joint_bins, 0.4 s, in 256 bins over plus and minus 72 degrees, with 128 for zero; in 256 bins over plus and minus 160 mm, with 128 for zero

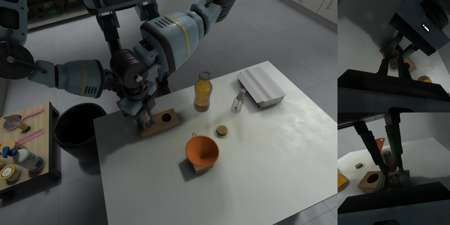R joints 92 27 -121 99 -44 -79 -58, 524 -87 47, 95 24 -21, 24 -97 -1, 28. L joints 105 -5 -89 67 65 -83 -69, 517 -90 79, -1 0 -100, -61 79 0, 23. Torso joints 163. Base. Camera 862 -95 565, -56 14 -82, 35 93 -8

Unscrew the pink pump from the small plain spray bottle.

128 128 128 128 128 128 128 47 122 128 136 129 119 123 204 30 128 128 128 128
